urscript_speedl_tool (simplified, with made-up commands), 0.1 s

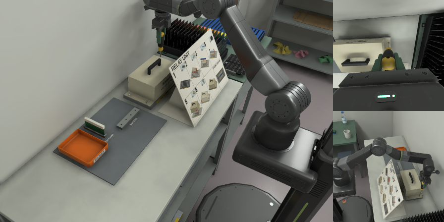R 10 735 1335, 1 100 -1, 47 0 88, 31. Base. Camera 934, 4 68 74, 100 -5 0

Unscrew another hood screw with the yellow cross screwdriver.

speedl(in_tool([0.000, 0.000, 0.000, 0.03, -0.02, 1.93]), a=5)
rq_move(204)
set_base([0.000, 0.000, 0.00])
